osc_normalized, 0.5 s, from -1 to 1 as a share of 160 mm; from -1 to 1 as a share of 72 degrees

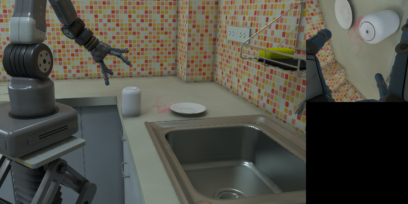R 406 -13 1071, 55 -47 -69, 18 87 -45, 108, tips 0 -61 123, 92 0 112, 0 61 123, -92 0 112. Camera -500 -793 1287, 79 54 -29, 56 -83 1

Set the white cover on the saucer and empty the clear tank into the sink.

[-0.011, -0.131, -0.092, 0.265, -0.126, -0.255, -0.72, 0.000, 0.000, 0.000, 0.000, 0.000, 0.000, 0.000, 0.000, 0.000, 0.000, 0.000, 0.000]
